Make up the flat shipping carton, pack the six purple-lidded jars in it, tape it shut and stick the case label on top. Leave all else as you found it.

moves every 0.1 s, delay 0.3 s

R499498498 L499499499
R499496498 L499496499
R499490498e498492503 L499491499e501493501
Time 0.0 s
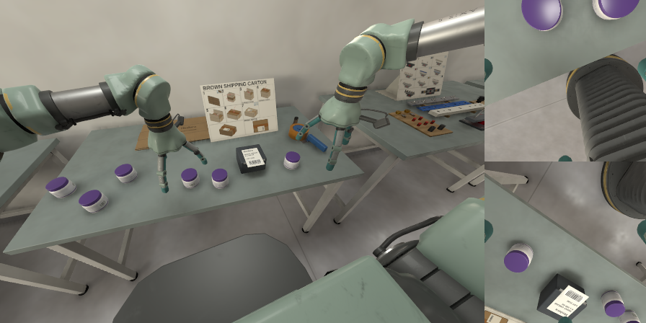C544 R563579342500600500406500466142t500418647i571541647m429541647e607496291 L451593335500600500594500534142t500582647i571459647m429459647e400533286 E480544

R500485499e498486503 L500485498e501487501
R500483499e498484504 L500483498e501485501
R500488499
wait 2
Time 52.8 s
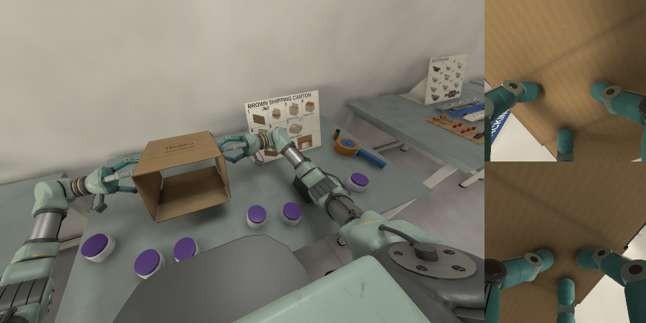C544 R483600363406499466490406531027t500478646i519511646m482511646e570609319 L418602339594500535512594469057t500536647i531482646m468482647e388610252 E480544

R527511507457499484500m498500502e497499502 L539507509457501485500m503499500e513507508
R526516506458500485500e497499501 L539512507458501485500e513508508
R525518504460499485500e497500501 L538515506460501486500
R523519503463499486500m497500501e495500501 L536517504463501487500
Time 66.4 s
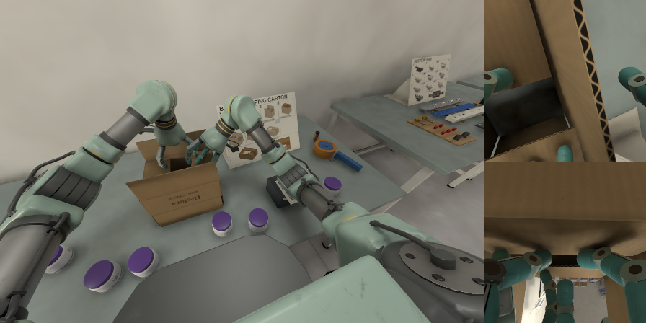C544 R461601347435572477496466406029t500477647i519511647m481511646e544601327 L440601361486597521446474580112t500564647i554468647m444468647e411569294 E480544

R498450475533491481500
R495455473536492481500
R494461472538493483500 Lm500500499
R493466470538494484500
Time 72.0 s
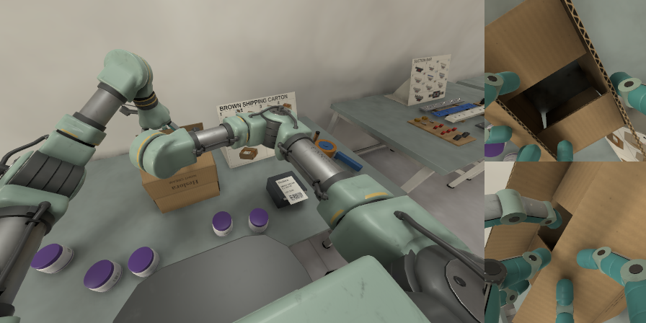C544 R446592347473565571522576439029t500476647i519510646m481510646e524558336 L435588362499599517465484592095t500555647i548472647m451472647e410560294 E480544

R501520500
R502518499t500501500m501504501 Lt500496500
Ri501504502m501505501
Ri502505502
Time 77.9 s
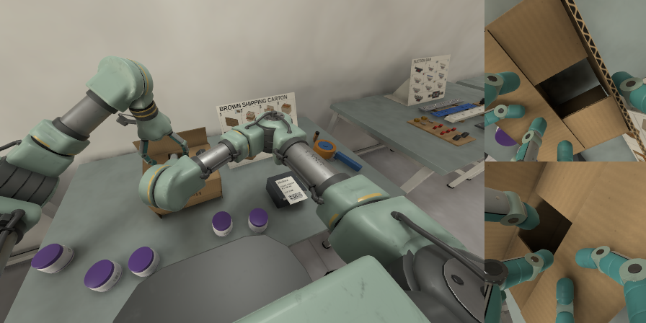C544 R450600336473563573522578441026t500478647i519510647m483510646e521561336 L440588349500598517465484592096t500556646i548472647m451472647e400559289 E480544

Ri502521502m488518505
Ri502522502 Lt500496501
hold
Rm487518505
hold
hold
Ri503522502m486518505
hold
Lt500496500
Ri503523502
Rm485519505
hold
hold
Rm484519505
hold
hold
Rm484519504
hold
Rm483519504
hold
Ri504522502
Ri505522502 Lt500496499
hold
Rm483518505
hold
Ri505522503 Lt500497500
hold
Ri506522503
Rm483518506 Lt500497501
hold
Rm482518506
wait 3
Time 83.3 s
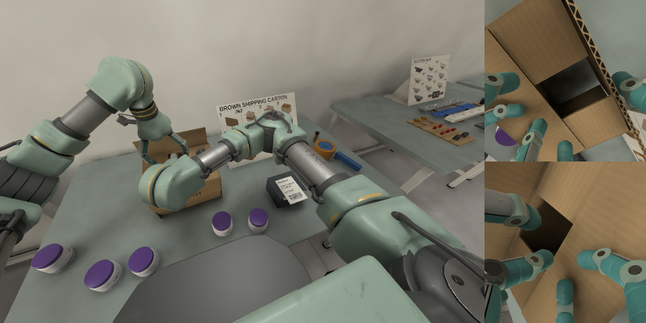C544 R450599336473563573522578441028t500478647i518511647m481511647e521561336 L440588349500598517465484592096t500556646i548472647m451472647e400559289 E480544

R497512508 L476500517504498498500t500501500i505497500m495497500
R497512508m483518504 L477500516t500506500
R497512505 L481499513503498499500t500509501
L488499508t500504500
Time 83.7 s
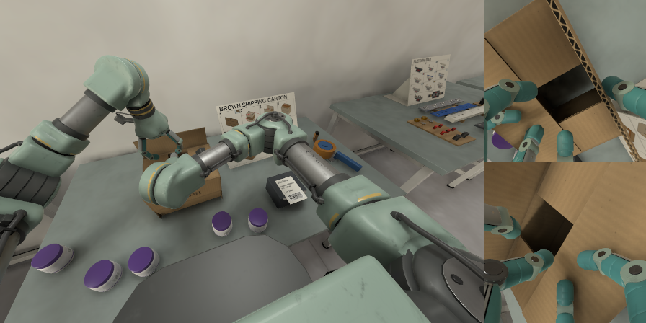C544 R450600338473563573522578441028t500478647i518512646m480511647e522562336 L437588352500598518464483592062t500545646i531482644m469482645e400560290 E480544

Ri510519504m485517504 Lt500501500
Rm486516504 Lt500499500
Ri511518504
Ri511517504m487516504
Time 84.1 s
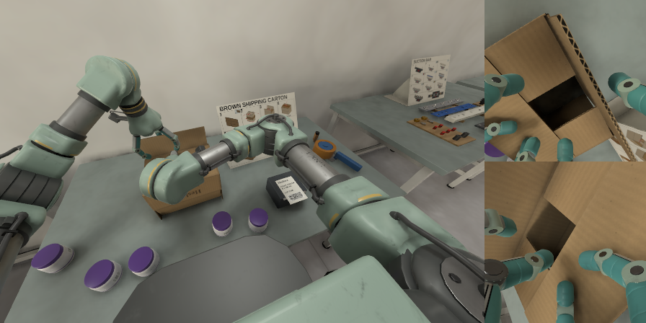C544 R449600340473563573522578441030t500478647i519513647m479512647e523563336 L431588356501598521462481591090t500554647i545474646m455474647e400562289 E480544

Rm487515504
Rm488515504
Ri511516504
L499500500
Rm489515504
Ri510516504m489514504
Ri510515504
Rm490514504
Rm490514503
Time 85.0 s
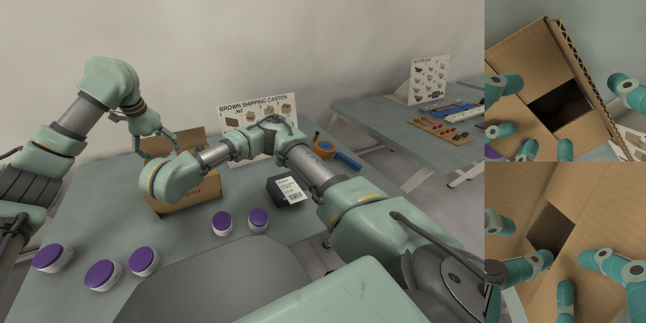C544 R449600340473563573522578441029t500478647i519512647m479512647e523563336 L431589357501598522462480590090t500553647i545474646m454474647e400563289 E480544

hold
Ri510515504m490514503 Lt500498500i498502500m502501500
Rm491514503 L492498495499500496500t500495500i496503500m504503500
L481498488498501490500i496503500
L477498481496501488500t500495500i495502500m504502500
Rm492514503 L479500477494501489500t500495500i495502500m504502500
Ri509515504 L488502475492502491500t500495500i496502500m504502500
L495504475490502492500t500499500i496503500m504502500
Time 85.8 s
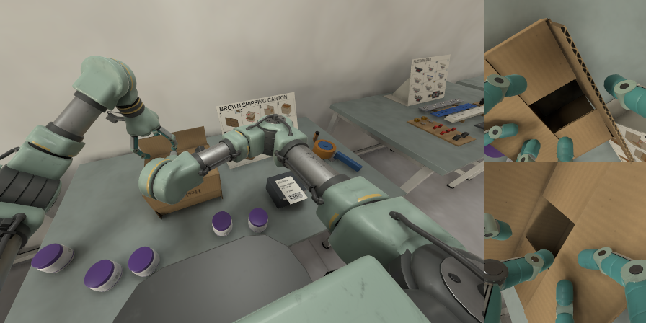C544 R449600340473563573522578441029t500478647i519511647m479511647e522563336 L429588356504598521462482591082t500549647i542476646m457476647e398563288 E480544

L499508476489503493500t500499500i496503500m504502500
Rm493514503 L501512477488503492500t500500499i496502500m504502500
L502517481488503492500t500500499i496502500m504503500
Ri509514504 L502521484487503492500t500499500i496502500m504503500
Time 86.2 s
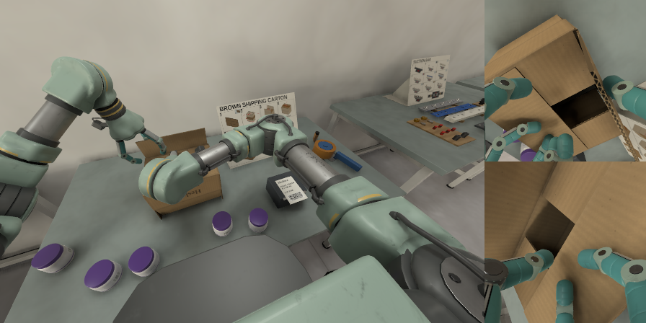C544 R449600340474563573522577440029t500478647i520512647m480511647e522563336 L424589348516598513462494592075t500550647i537479646m462478647e390563282 E480544

Rm494514502 L502523489487503493500t500496501i498501500m502501500
L502524492488502493500t500489500i494504498m506503498
L502522495490502494500t500489500
L501519497492502496500e505504504
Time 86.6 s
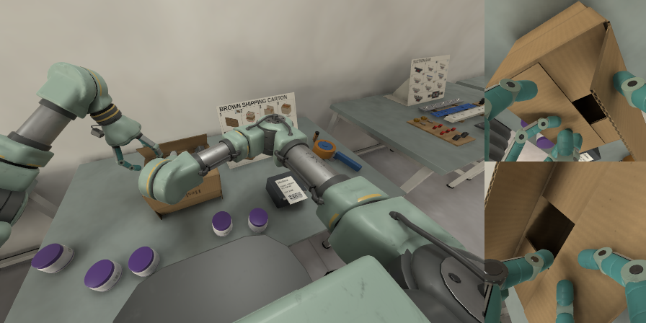C544 R449600340474563573522577440029t500478647i520512647m480511647e522563336 L425592343523597503465505594074t500558646i533481646m466481647e389563281 E480544

Ri508514503m495513502 L501514498494501497500t500490500i495503499m506503499
Lt500490500i494503499m506504499
Lt500489500i494503499m507504499
Ri507513504 Lt500488500i495503499m506504499
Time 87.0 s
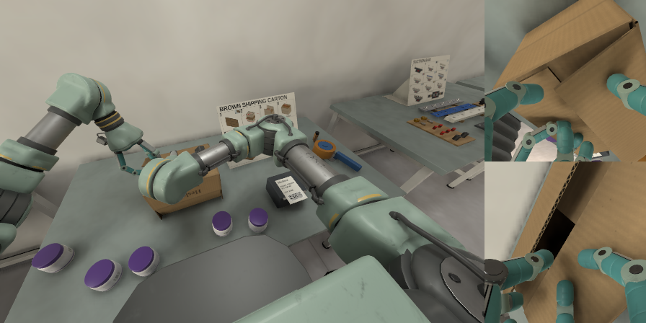C544 R449600340474563573522577440029t500478647i520511647m480511647e522563337 L425597341529596494468515593062t500552646i528484645m471483645e389565282 E480544

Rm495513503 Lt500488499i496503499m505503499
Rm496513503 Lt500488499i496502499m504502499
L501503499t500495501i511493503m489493503
R501503500498498499500 L501496500t500498502m488493503
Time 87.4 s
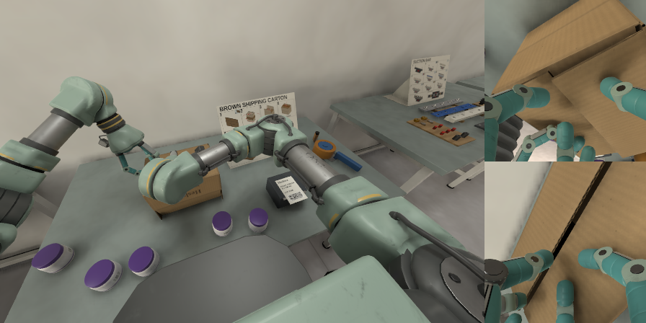C544 R449600340474563573522577440029t500478647i520511647m480512646e522563336 L425598341530595492468518593046t500544646i521488644m478488644e389565281 E480544

R501494501498497499500m496512503 L500488502
R501485500e505495502 L499475504
R502477497i506511503 L499464505
R505471491m497507501 L499455505
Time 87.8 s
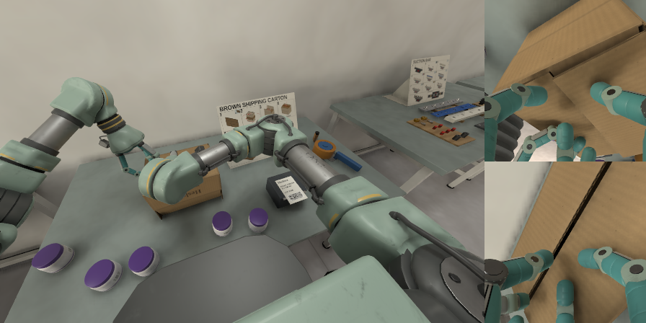C544 R449600340474564572522577440030t500478647i520512647m480512647e523563337 L425598340530595491468519593052t500536646i529483646m472483646e390564282 E480544

R507467485i502505501m500504500 L499450505e510454508
R508469480i500503499m500499499 L500459503e510461508
R509472479i499496499m502493499 L500473501t500502500i502499500m498499500e506473503
R507480483i496490497m502490498 L502488489501504501500t500504499i504498500m496498500e496489496
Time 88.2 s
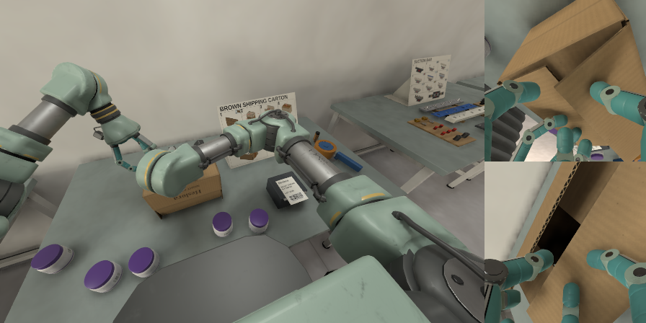C544 R450595339473565571524576440039t500478647i523520650m478521649e524559336 L425590341530595490469519593055t500536647i531482646m469482646e391557282 E480544

R505488489i496490498m503492499 L503496474503508502500e483500486
Ri497493498m502495499 L505498457506516504500t500502500e472503475
L507500443509523505500e466505468
L508502436510529506500e466504465
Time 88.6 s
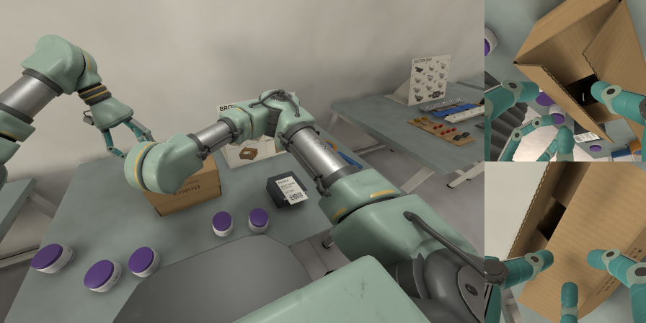C544 R452586334472565571524576440033t500478647i522516648m479515648e522546335 L425580341530595490470519593061t500538647i533481646m467481646e390547281 E480544

L508505433511533507500e468502464
L508510433510534508500
L508516435509534508500
L508524446506530507500
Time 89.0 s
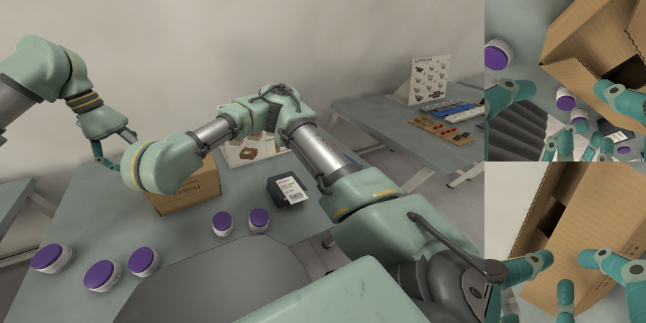C544 R452585333472565571524576440029t500478647i520512647m481511647e522545335 L426580328524597492487511599063t500540647i535480646m466480646e382547273 E480544

L506530460504524505500
L504526476502516503500
hold
hold
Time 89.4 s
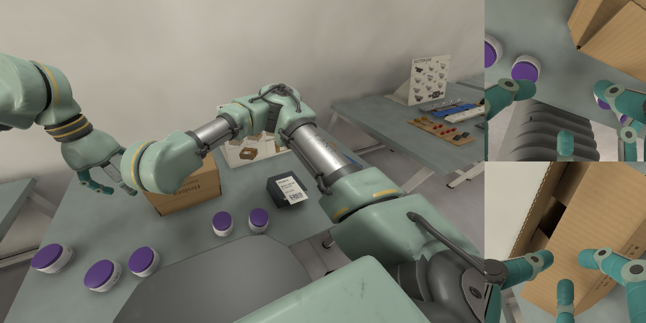C544 R452585333472565571524576440028t500478647i520511647m481511647e522545335 L427584309514599497521500598064t500540647i535480646m466480646e374550264 E480544

L502501498
hold
hold
hold
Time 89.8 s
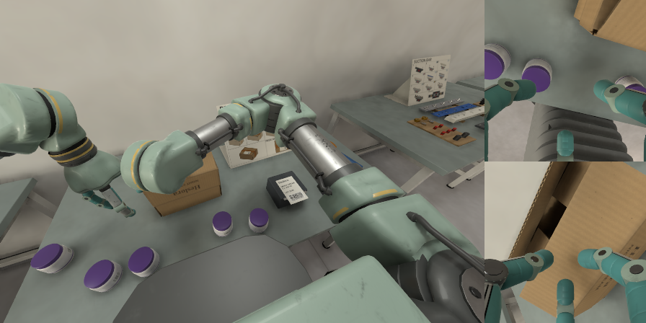C544 R452585333472565571524576440028t500478647i520511647m481511647e522545335 L428591303511599497535499594064t500540647i535480646m466480646e372555261 E480544

hold
hold
L503498499
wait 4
B499497497
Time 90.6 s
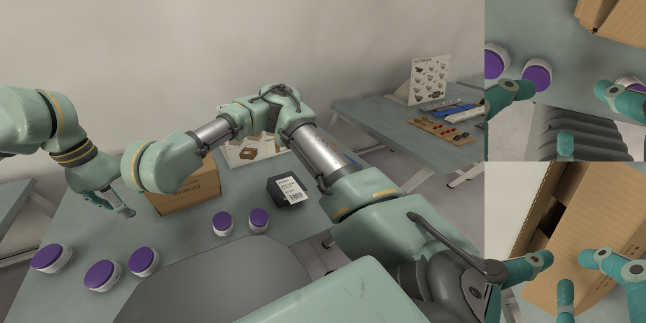C544 R452585333472565571524576440028t500478647i520511647m481511647e522545335 L428591303511599497535500594064t500540647i535480646m466480646e372555262 E480544

B497487487
B493471471
B488457457
L510497501500500502500 B486450450
L507497500 B486452452
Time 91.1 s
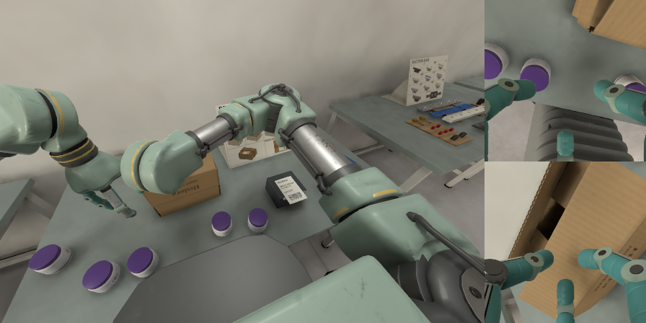C544 R453586333473565571525576440028t500478647i520511647m481511647e524545336 L429591303511599497535499594064t500540647i535480646m466480646e374555262 E480544

B490462463
B494479479
B499489488
B503486484
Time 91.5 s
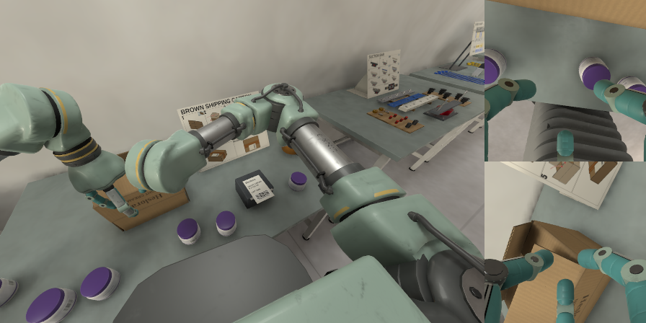C544 R452585333472565571523576439028t500478647i520511647m481511647e523545334 L428590302509600496535500594064t500540647i535480646m466480646e372554262 E480544

B507471471
B509456457
B510444445
B510437438
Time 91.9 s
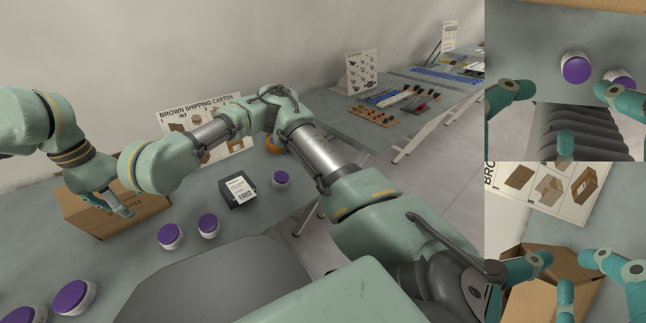C544 R452585333473565571525576440028t500478647i520511647m481511647e528545338 L429592304511599497534499594064t500540647i535480646m466480646e378555266 E480544

B510434436
B510437439
B509444445
B508455454
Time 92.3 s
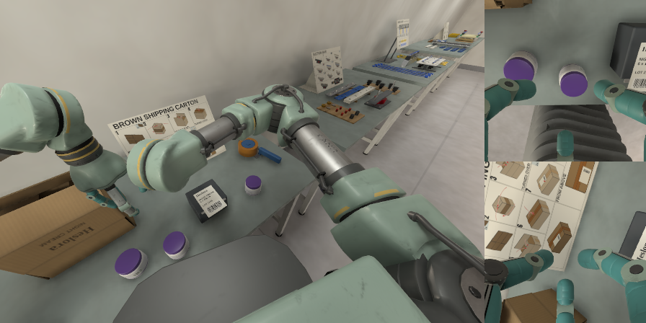C544 R454586333472565571524576439028t500478647i520511647m481511647e524545335 L430591303510599496535500594064t500540647i535480646m466480646e373554262 E480544

B506467466
B504482481
B505490489
B511486482
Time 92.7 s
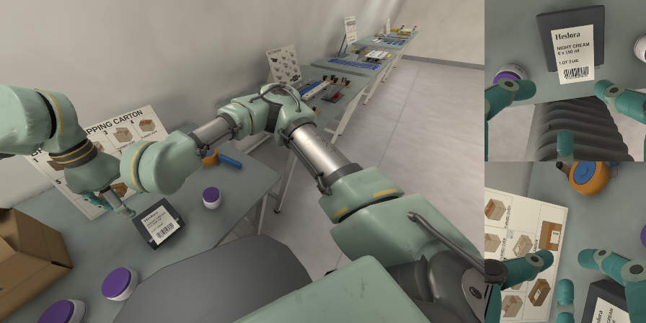C544 R452585332472565571524576440028t500478647i520511647m481511647e521544334 L428591302510599497534500594064t500540647i535480646m466480646e371555261 E480544

B521473467
B528463454
B530459450
B527463455
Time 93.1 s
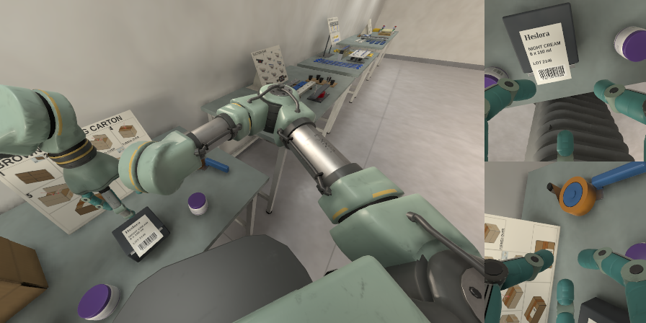C544 R452585333473565571525576440028t500478647i520511647m481511647e522545337 L428591303510599497534499594064t500540647i535480646m466480646e373555263 E480544

B519474470
B508489487
hold
hold
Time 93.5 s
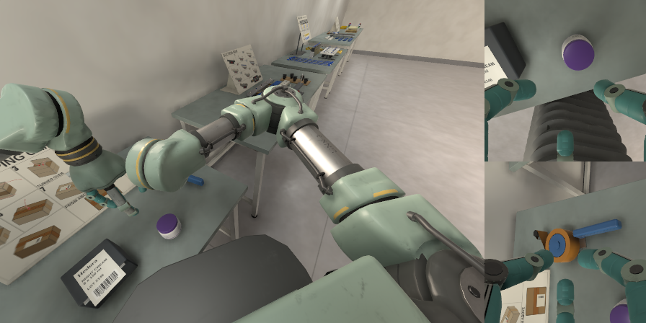C545 R452586332472566570523575439028t500478647i520511647m481511647e522544333 L428591302509599495535501594064t500540647i535480646m466480646e371554260 E480544

hold
hold
hold
hold
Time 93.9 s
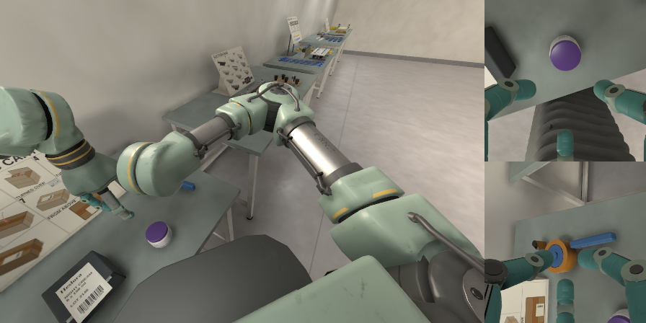C544 R452585332472564571525576440028t500478647i520511647m481511647e522544336 L428591302510599497534499594064t500540647i535480646m466480646e372555262 E480544

hold
hold
hold
hold
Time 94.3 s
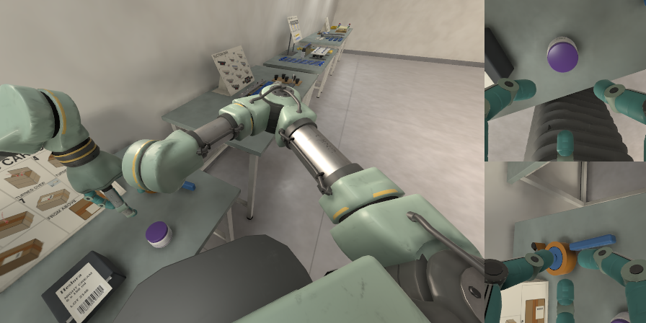C544 R452586333472565571524576439028t500478647i520511647m481511647e522545335 L428591303510599496535500594064t500540647i535480646m466480646e372555261 E480544

hold
hold
hold
L500503512
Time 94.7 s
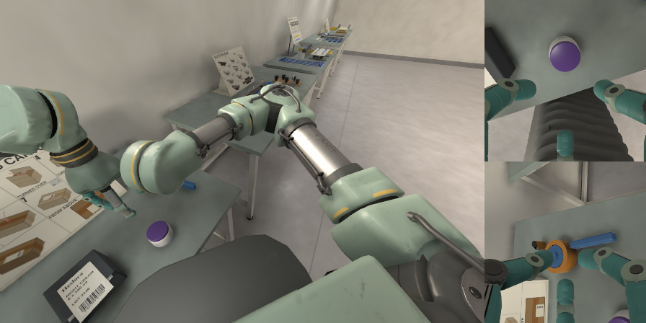C544 R452585333473565571524576440028t500478647i520511647m481511647e522545336 L428591303510599497534499594064t500540647i535480646m466480646e373555262 E480544

L498508526
L497514544
L497518554
L497521561
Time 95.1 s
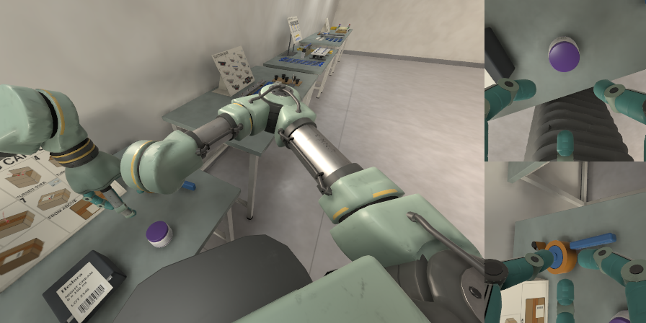C544 R452585333472565571524576440028t500478647i520511647m481511647e522545335 L428591303510599497535500594064t500540647i535480646m466480646e372555262 E480544

L498523563
L499525563
L501527563e544529538
L505531561501501501500
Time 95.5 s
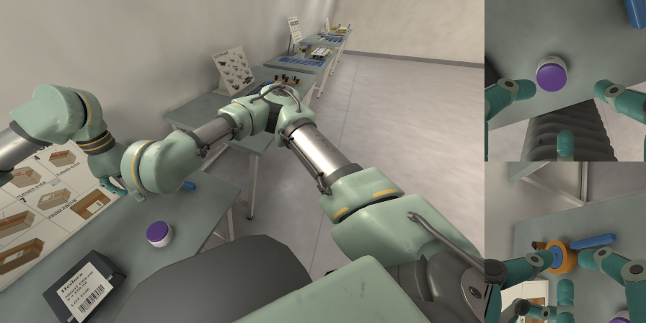C544 R452585333473565571524576440028t500478647i520511647m481511647e522545335 L427596318510599496535500594064t500540647i535480646m466480646e378560269 E480544

L510536556
L518543545
L523548532
L522548519
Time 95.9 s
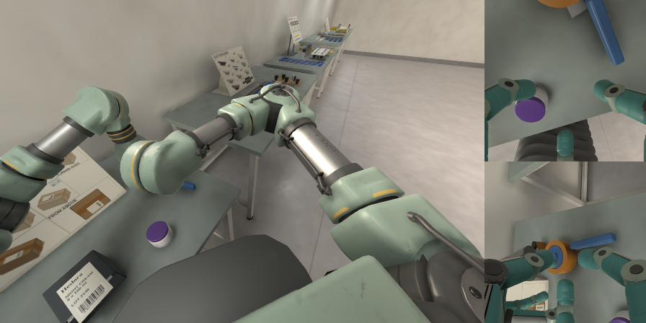C544 R452585333473565571524576440028t500478647i520511647m481511647e522545335 L427604338510599496535500594064t500540647i535480646m466480646e390567280 E480544

L517545510
L510531505
hold
L503506500
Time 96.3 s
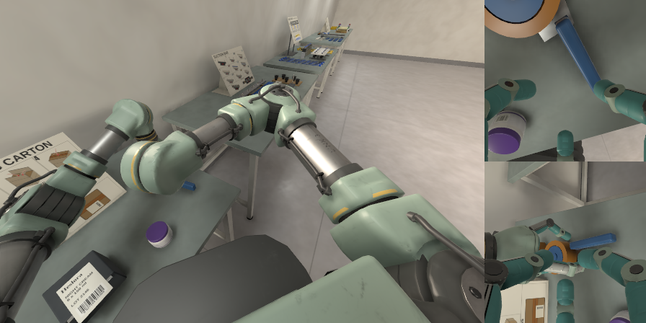C544 R452586333472565571524576440028t500478647i520511647m481511647e522545335 L433620350510599496536501593064t500540647i535480646m466480646e406580288 E480544

hold
hold
hold
hold
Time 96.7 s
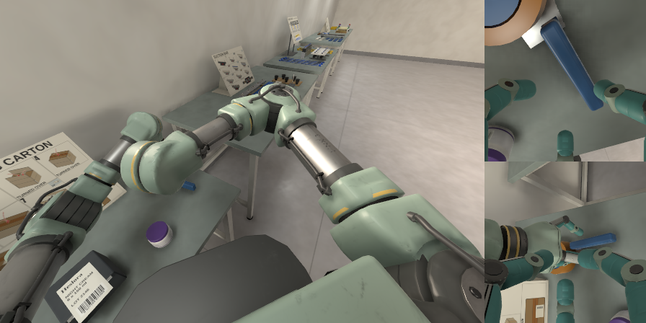C544 R452585333472565571524576440028t500478647i520511647m481511647e522545335 L434627351510599496536500593064t500540647i535480646m466480646e408583288 E480544

hold
L500498498
L499497498
hold
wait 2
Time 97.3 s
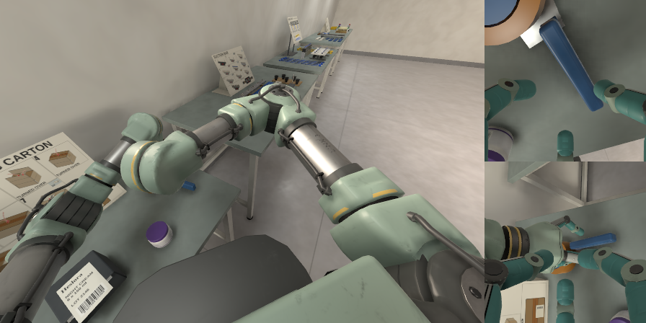C544 R452586333472565571524576440028t500478647i520511647m481511647e522545335 L435627351510599497535500594064t500540647i535480646m466480646e408584288 E480544

hold
E509500
E533501
E566502
E597503
E613503
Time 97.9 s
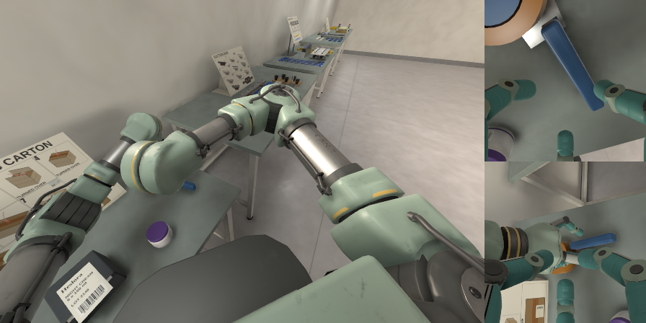C544 R453586333473565571523576439028t500478647i520511647m481511647e523545335 L436627352510599497537500593064t500540647i535480646m466480646e408583289 E480544

E608503
E582502
hold
hold
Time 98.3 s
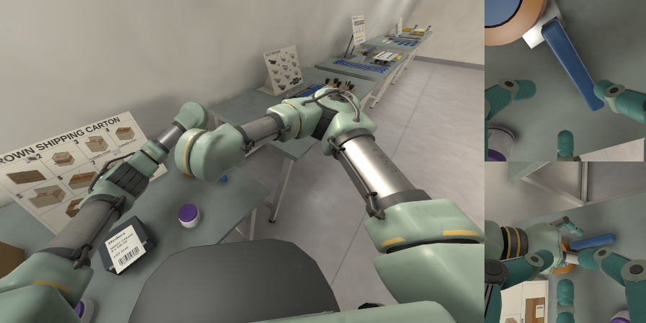C545 R495585343501565576500576435028t500478647i520511647m481511647e561545320 L485626367508599493567500574064t500540647i535480646m466480646e436583318 E501545

hold
hold
hold
hold
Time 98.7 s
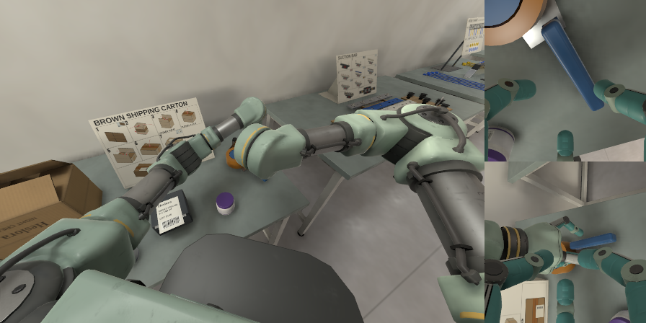C545 R520585342517565574486576437028t500478647i520511647m481511647e579544304 L516626367506599492582500557064t500540647i535480646m466480646e458583330 E514545

hold
L501513497
L501526496499499500500
L501537495
L500538497
L500533497
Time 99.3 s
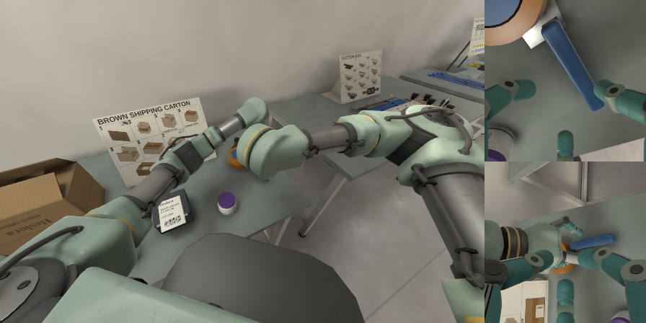C545 R521585342518565574486576437028t500478647i520511647m481511647e580544304 L517628367506599492582500557064t500540647i535480646m466480646e459585329 E514545

L500527498
L500519498
L500513498
hold
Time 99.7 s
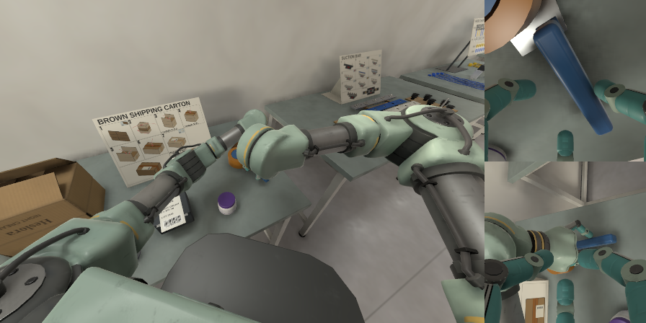C545 R521585342518565574486576437028t500478647i520511647m481511647e580544304 L517638366506599491582500558064t500540647i535480646m466480646e460590327 E514545

hold
L499500499
Lt500500499
hold
